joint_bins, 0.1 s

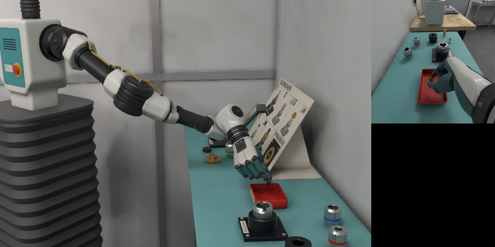R joints -17 67 67 23 -77 163, 202 -829 69, 26 -54 -80, -91 -42 -1, 0, tips 16 37 124, 16 58 126, 7 44 67, -10 42 60, -22 40 54. Torso joints 430. Base. Camera -884 -1444 578, 73 63 -27, 65 -76 -2

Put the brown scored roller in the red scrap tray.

129 127 127 128 128 125 0 128 128 128 128 128 128 128 128 128 128 128 128 128 128 128 128 128 128 128
